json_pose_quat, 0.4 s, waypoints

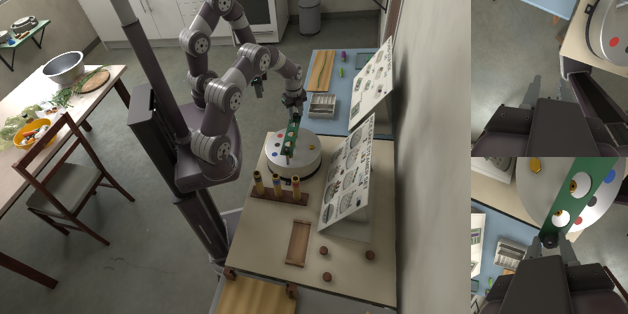R 413 124 198, 0 -1 -100, -98 -19 0, 37. L 291 306 228, 0 -1 -100, -31 -95 1, 36. Base. Camera 181 -862 1116, -6 67 -74, 97 -15 -21
{"right": {"position": [0.413, 0.124, 0.198], "rotation": [0.001, 0.772, -0.635, 0.003], "gripper": 0.037}, "left": {"position": [0.291, 0.306, 0.228], "rotation": [0.003, 0.987, -0.159, -0.001], "gripper": 0.036}, "base": [0.000, 0.000, 0.000]}

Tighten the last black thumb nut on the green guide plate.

{"right": {"position": [0.412, 0.124, 0.198], "rotation": [0.005, 0.979, -0.203, 0.003]}, "left": {"position": [0.291, 0.305, 0.228], "rotation": [0.002, 0.987, -0.160, -0.001]}}
